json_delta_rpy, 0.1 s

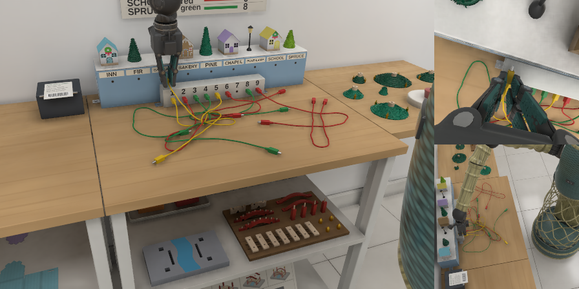R 856 -420 897, 7 -8 -99, -67 -75 1, 11. Camera 226 452 1299, 40 -76 -51, -88 -48 2

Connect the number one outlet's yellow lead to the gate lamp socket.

{"arm": {"position": {"x": 3.5, "y": -2.9, "z": 0.0}, "grip": 0.00}}
